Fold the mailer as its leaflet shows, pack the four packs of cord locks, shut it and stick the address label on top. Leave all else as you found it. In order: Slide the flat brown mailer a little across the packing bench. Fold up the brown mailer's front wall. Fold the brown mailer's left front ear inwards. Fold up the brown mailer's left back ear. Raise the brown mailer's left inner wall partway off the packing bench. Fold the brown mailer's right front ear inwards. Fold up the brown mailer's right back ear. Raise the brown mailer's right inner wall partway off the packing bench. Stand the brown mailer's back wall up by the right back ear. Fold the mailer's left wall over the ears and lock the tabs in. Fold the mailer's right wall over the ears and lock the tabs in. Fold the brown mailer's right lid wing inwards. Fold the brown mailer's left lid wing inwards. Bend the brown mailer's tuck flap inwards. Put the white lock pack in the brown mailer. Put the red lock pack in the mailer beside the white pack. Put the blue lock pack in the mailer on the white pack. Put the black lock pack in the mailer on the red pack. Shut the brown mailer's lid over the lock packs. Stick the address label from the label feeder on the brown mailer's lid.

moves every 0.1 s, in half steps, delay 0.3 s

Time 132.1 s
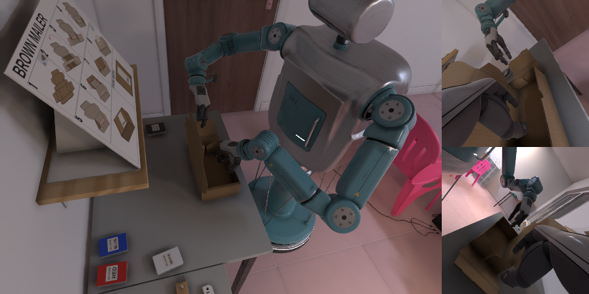C547 R498672446494594467528469409028t515517624i515576625m507544574e526640543 L521679397485599493565505424023t515479625i515427625m506456574e598658342

R478558584477498492500 L486514510496540499500
R483564564481500493500 L490548505496526499500
R492564533485500495500 L495580502498512499500
R503560497491498497500 L500594500
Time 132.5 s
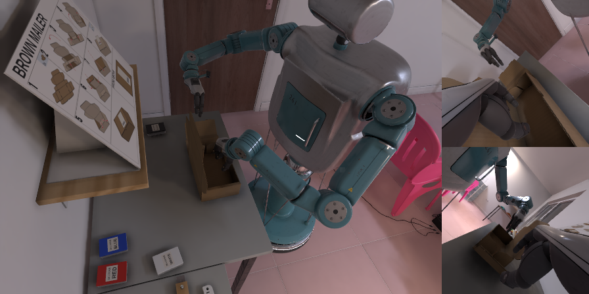C547 R494676463506586449524450417029t515516624i515577625m507544574e536640550 L517679399485599496537502407025t515481624i515426625m506456574e590653342

R509550474494498498500 L500588500
R506530477 L500566500
L500542500
L500518500
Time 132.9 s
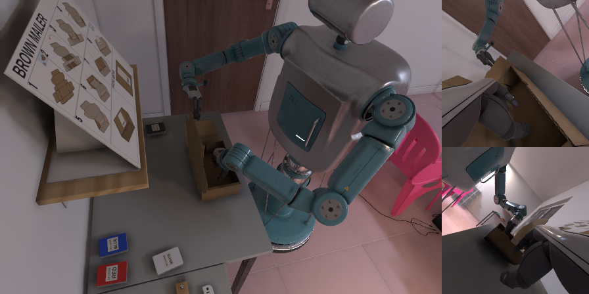C547 R493689467509580441523440423029t515516624i515577625m507544574e541649546 L516695400485599496529500404025t515481625i515426625m506456574e590656346

L503518499
hold
Lt500498500i500499500
hold
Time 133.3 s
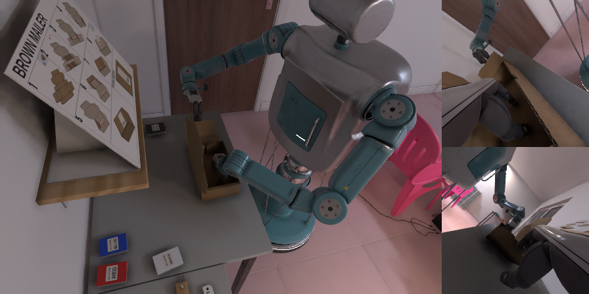C547 R494691465509580440523440423029t515516624i515577625m507544574e541652544 L516700400484599496529500404027t515482624i515426625m506456574e591658348

L501518496
Lt500497500
R500500500
hold
Lt500497500
hold
R498500499 Li500499501
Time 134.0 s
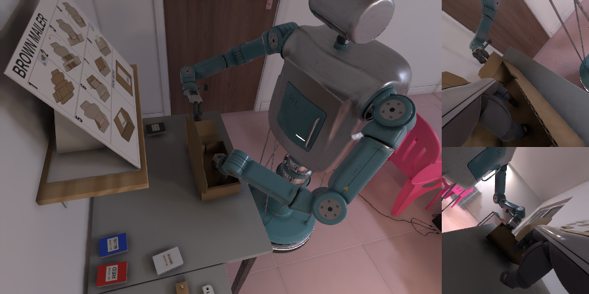C547 R494691465509580440523440423029t515516624i515577625m507544574e541652544 L516700400484599495529500404027t515482624i515426625m506456574e591658348

R500496489496500499500 Lt500496501
R505488474491500497500
R510480461489500496500e501508492 Lt500496500
R512472455492500497500
R511468453
R511468453496502499500
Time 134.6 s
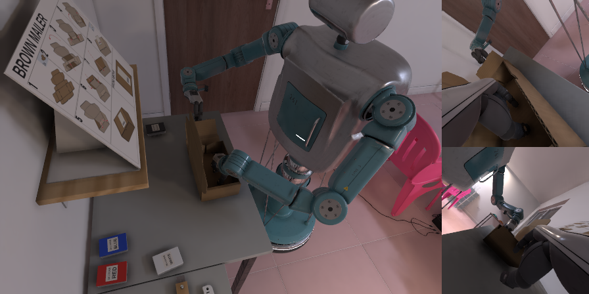C547 R495689462510577437522436426029t515516624i515577625m507544574e541653543 L516700400484599495529500404026t515482625i515425626m506456574e591658348

R511474451i500499500 Li501498500
R515482448 Lt500496500
R515490446
R513498447t500501500 L501518498501502498500
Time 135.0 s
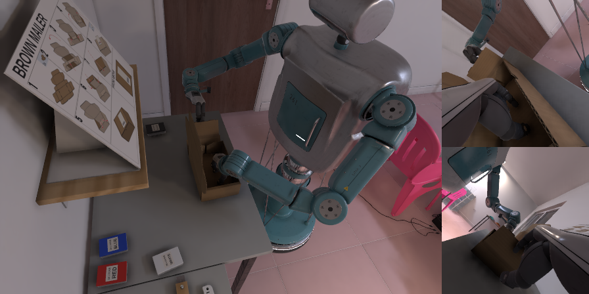C547 R498682452511575435521434428029t515516624i515577625m507544574e540654542 L516700400484599496529500404026t515482625i515425626m506456574e591658348

R512508449502500501500i499501500 Lt499496499i500499500
R512514449e487512476
R515516448506500502500
R515516448514500503500 L503518499
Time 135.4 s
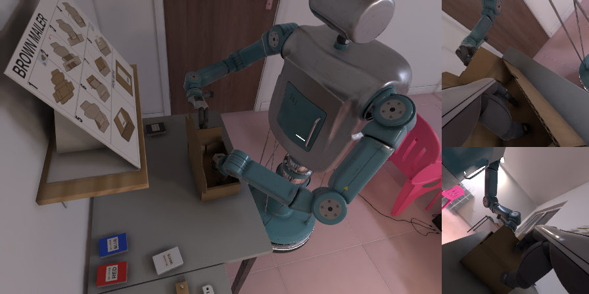C547 R501681441511575434521434428028t515516624i515576625m507544574e539657538 L516700400484599495528500404026t516481625i515425626m506456574e591658348

R513516453523500506500i500502501
R509514463529500508500 Lt499495500
R505514474533500510500i501502501
R504514484535500510500i501501500
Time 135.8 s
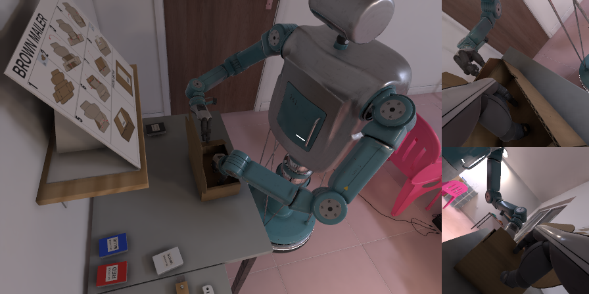C547 R504684430509580440522440423028t515517624i514575625m507544574e535658533 L516700400484599496528500404026t515482624i515425625m506456574e591658348

R502516490535500510500i501500500
R501518492535500508500
R500516494533500508500t501507499i501492499 Lt499495500
R499514497531500509500m500500499
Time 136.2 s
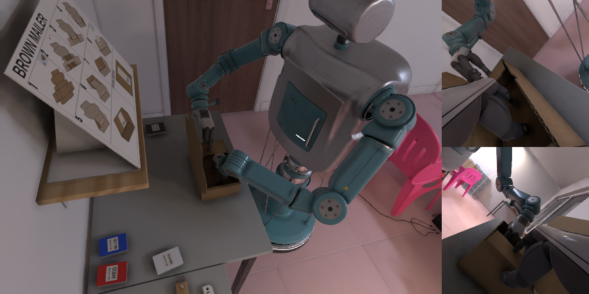C547 R505687426503592461526462411030t515516624i515578626m507544574e527654530 L516700400484599495528500404026t515481624i515425625m506456574e591658348

R498512499529500508500t500507500i500492499m500500498 Li501500501
R498512499525500507500t500506500
R497510501519500505500i500494499
R497508503515500505500t500506499i500494499m500500499
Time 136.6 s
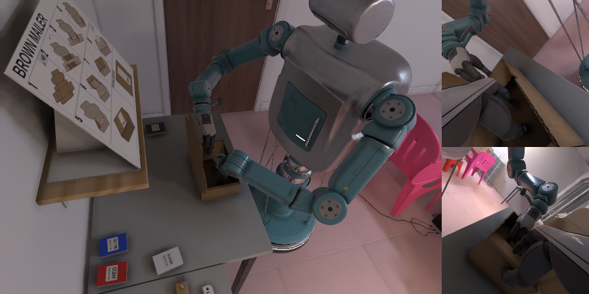C547 R505690426496599483528485405025t515520624i516575625m507544573e521652524 L516700400484599495528500404026t515481624i515425625m506456574e591658348

R497508503511500504500i501494499
R497508503508500501500t501506499i501493499 Li500499500
R496508505506500500500 Lt499497499
R496508505504500501500t500503500 Li500500499
